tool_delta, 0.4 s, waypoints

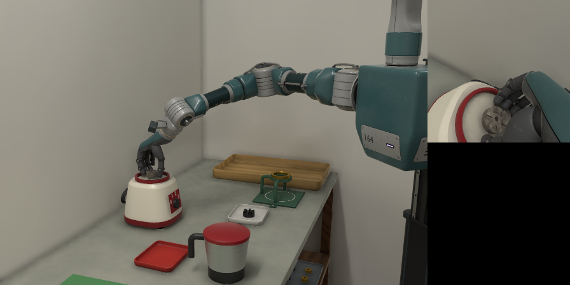R -195 422 1367, 1 100 1, -84 1 54, 47, tips 16 15 125, 21 78 126, 4 77 126, -13 75 122, -28 77 109. Base. Camera 579, 0 23 97, 100 0 0

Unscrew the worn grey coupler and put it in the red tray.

R500500501499500595502t500499500i500501500m500502500r500504499l500503500 B500500500
